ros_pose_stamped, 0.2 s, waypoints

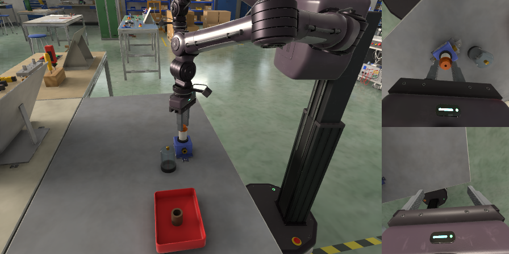R 552 -268 1125, 0 0 -100, 0 -100 0, 110. L 530 189 975, 0 0 -100, 48 88 0, 31. Camera 523 923 1400, -3 -86 -51, -100 2 2
right_pose: {position: {x: 0.5525, y: -0.2683, z: 1.1247}, orientation: {x: -1.000, y: 0.000, z: 0.001, w: 0.000}}
right_gripper: {position: 0.1100}
left_pose: {position: {x: 0.5304, y: 0.1891, z: 0.9755}, orientation: {x: -0.248, y: -0.969, z: 0.000, w: 0.001}}
left_gripper: {position: 0.0313}

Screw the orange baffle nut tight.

right_pose: {position: {x: 0.5529, y: -0.2686, z: 1.1245}, orientation: {x: -1.000, y: 0.000, z: 0.001, w: 0.000}}
left_pose: {position: {x: 0.5307, y: 0.1889, z: 0.9757}, orientation: {x: 0.007, y: -1.000, z: 0.000, w: 0.001}}
